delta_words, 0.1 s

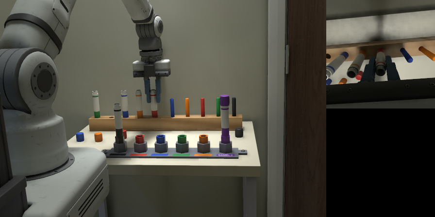R -44 251 1231, 0 100 0, 99 0 -17, 18. Base. Camera 353, -1 23 97, 100 5 0

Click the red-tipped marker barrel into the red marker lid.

R right 1 up 9 near 1 tipaway 0 close 8 B500500500
